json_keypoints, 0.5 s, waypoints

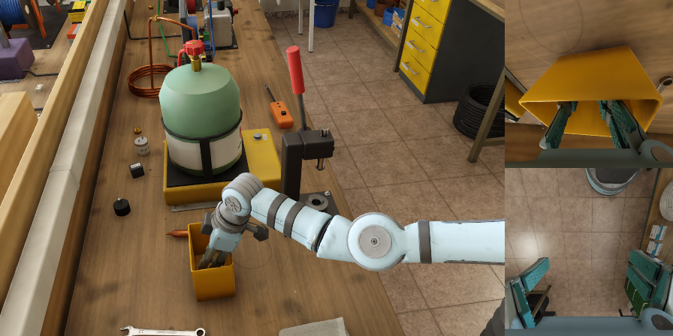R 552 -212 146, 0 0 -100, 0 100 0, 120. L 329 740 67, 19 32 -93, -97 18 -14, 31. Camera -258 717 804, 76 -9 -65, -14 -99 -2
{"right": {"points": [552.5, -211.5, 265.9, 552.3, -281.5, 146.0, 552.4, -141.6, 145.9]}, "left": {"points": [306.6, 701.7, 178.6, 304.4, 744.2, 63.5, 353.9, 735.2, 70.4]}}

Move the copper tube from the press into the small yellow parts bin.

{"right": {"points": [552.5, -211.7, 265.7, 552.3, -281.6, 145.7, 552.4, -141.7, 145.7]}, "left": {"points": [306.5, 701.5, 197.5, 304.1, 744.1, 82.5, 353.6, 735.1, 89.4]}}
